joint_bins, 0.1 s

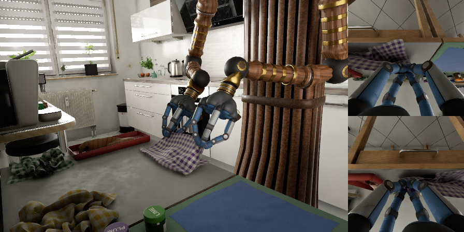R joints -73 -38 22 122 -25 -63 21, 470 -149 817, 68 0 -74, 52 70 48, 7, tips 0 -11 181, 12 2 181, -1 16 181, -10 2 181. L joints -11 -22 -14 122 -21 -67 -19, 500 90 841, 59 0 -81, -57 71 -42, 6, tips 0 14 177, 9 2 175, -1 -12 176, -12 -1 176. Torso joints 493. Base. Camera 1007 630 1100, -58 -79 -22, -80 60 -5

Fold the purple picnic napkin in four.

130 127 123 125 120 132 134 0 128 128 128 128 128 128 128 128 128 128 128 128 128 127 128 127 126 131 129 0 128 128 128 128 128 128 128 128 128 128 128 128 128 128 128 128
